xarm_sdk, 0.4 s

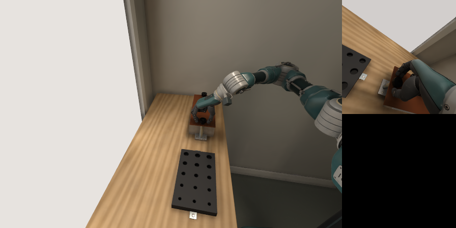R 441 -353 971, -1 -1 -100, 96 -27 -1, 37, tips 15 21 124, 23 72 125, 7 73 125, -10 40 66, -21 39 59. Base. Camera 545 248 1439, 6 -81 -59, -100 -6 -1
arm.set_servo_cartesian([440.9, -353.3, 970.7, -179.7, 0.4, 74.4])
arm.set_gripper_position(328)
arm.move_thumb(14.9, 20.6, 124.4)
arm.move_index(23.4, 72.5, 125.5)
arm.move_middle(6.5, 72.9, 125.2)
arm.move_ring(-9.9, 40.2, 65.9)
arm.move_little(-21.1, 39.2, 59.3)
base.move(0.0, 0.0, 0.0)

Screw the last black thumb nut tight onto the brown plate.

arm.set_servo_cartesian([441.1, -353.9, 971.0, -179.7, 0.4, 74.4])
arm.set_gripper_position(219)
arm.move_thumb(15.2, 22.9, 124.4)
arm.move_index(23.4, 63.7, 125.5)
arm.move_middle(6.5, 64.1, 125.2)
arm.move_little(-21.6, 39.2, 59.5)
